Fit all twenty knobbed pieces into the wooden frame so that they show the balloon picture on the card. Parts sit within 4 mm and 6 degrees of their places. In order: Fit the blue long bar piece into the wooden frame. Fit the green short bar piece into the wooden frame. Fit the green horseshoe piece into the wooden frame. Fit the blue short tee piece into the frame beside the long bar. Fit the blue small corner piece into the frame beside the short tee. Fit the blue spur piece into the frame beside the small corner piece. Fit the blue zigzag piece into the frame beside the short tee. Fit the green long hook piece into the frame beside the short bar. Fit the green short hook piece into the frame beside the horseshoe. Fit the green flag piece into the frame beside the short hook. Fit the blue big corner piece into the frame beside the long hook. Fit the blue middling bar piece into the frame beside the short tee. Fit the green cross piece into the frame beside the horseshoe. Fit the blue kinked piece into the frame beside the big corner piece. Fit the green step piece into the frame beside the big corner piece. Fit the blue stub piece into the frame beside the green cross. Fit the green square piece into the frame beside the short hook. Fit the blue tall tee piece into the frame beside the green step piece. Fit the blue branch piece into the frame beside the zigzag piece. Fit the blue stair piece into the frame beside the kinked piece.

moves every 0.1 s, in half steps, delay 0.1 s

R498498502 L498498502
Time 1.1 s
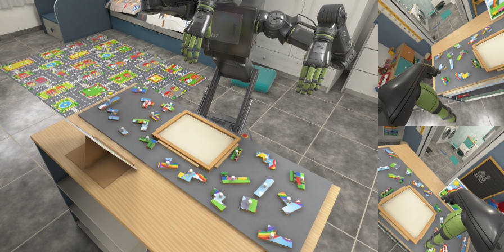C540 R514597468500600500456500410096t515488623i521606624m504606625r487607622l472604602e465571534 L604608443500600500544500590096t515512623i521394624m504394625r487393622l472396602e661609497

B502503498
B506512492
L500498500 B512524484
B519535477
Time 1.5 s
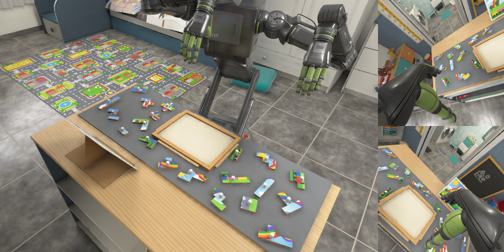C540 R513596467500600500454500411096t515488623i521606624m504606625r487607622l472604602e466571533 L603608440500600500545500589096t515512623i521394624m504394625r487393622l472396602e661609494

B524543471
B527548467
L500500498 B529551465
R496498504 B529552465
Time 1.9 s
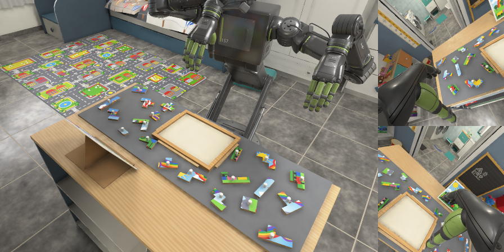C540 R516597452500600500446500416096t515488623i521606624m504606625r487607622l472604602e474571524 L603609417500600501553500585096t515512623i521394624m504394625r487393622l472396602e665609469

B527549467
B524543471
B520535476
B514526482
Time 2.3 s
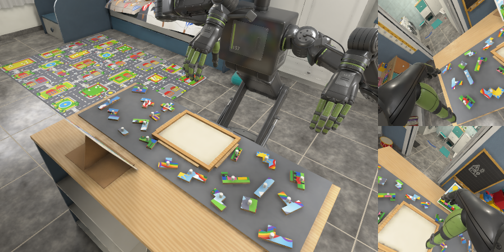C540 R517597436500600500438500421096t515488623i521606624m504606625r487607622l472604602e481571513 L600609393500600501561499579096t515512623i521394624m504394625r487393622l472396602e666609438

B508515489
hold
hold
hold
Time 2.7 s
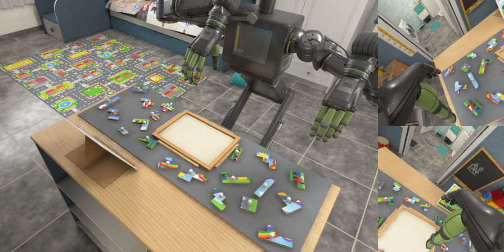C540 R516597433500600500436500423096t515488623i521606624m504606625r487607622l472604602e483571509 L598608387500600501563499577096t515512623i521394624m504394625r487393622l472396602e666609427

hold
hold
hold
hold
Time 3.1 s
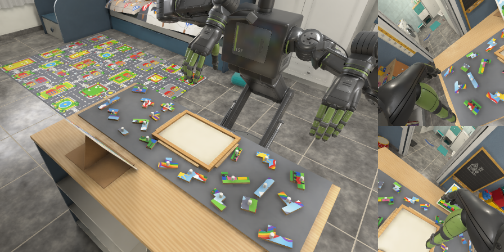C540 R516597433500600500436500423096t515488623i521606624m504606625r487607622l472604602e484571508 L598609387500600501563499577096t515512623i521394624m504394625r487393622l472396602e666609427

hold
L498496504
R500498502
Li501500500r500516501l500505502
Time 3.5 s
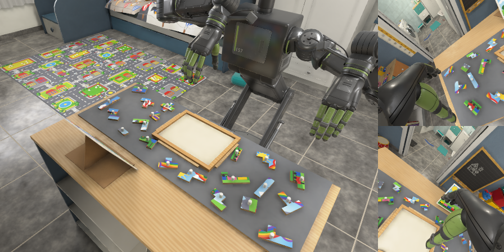C540 R516597433500600500436500423096t515488623i521606624m504606625r487607622l472604602e484571509 L598608387500600500563500577096t515512623i521394624m504394625r487393622l472396602e666609427

L500498502i502500500m501500500r500543492l502529507
Lm502500500r502563465l506558492
Li502500500r503549448l507559464
Lr503524456l505535455
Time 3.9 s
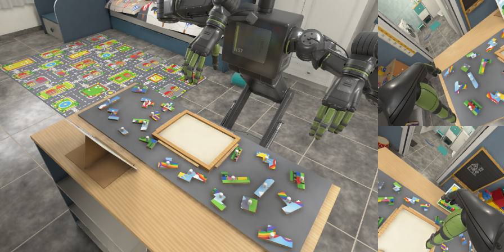C540 R516597433500600500436500423096t515488623i521606624m504606625r487607622l472604602e484571508 L598609387500600501563499577096t515512623i523395624m505394625r488449602l475440605e666609427

Lr501504479l502509465
Ll500500488
Lr500499496l501500495
Lr500500498
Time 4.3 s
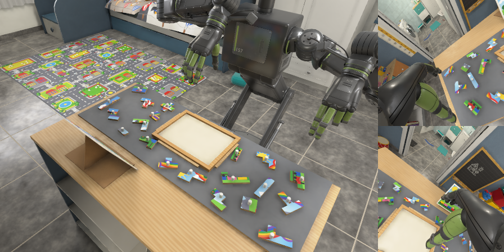C540 R516597433500600500436500423096t515488623i521606624m504606625r487607622l472604602e484571508 L598609387500600501563499577096t515512623i524395624m506394625r490460570l479462562e666609427

Ri501500500m501500500r500484501l500495502 Lr500500498
Ri502500500r500456492l502471507 Lr500500498
Rm502500500r502437465l506442492 Ll500500499
Ri502500500r503451448l507441464
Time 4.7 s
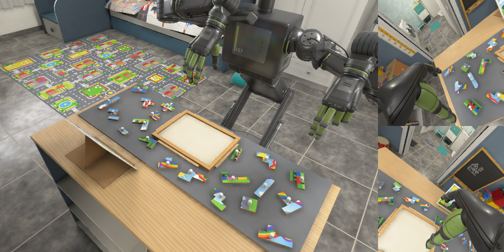C540 R516597433500600500436500423096t515488623i522605624m505606625r487576619l473587608e484571508 L598609387500600501563499577096t515512623i524395624m506394625r490460567l479462560e666609427

Rr502477456l505465455
Rl501491465
Rr500500495l500500488
R498498504t500503501i500496501m500496500r500501496l501501494 Lt500497501i500504501m500504500
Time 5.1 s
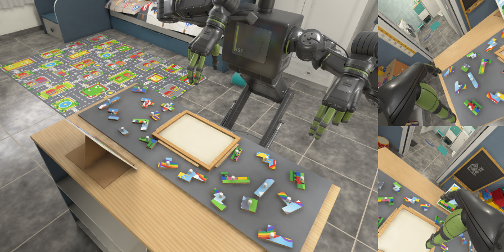C540 R516597433500600500436500423096t515488623i524605624m506606625r490540570l478539563e484571508 L598609387500600501563499577096t515512623i524395624m506394625r490460566l479461560e666609427

R491504511500502500500t500512501i500485501m500488500e495494509 L493506509500496500500t500488501i500515501m500512500
R478512518500504500500m500488500e484488522 L482518516500490500500m500512500
R455526531500510500500t500513500i500489500m500488500r500500499e467500536 L465540530500480500500t500487500i500511500m500512500
R432540545500514500500t500511500i500490500m500488500 L450560541500468500500t500489500i500511500m500512500
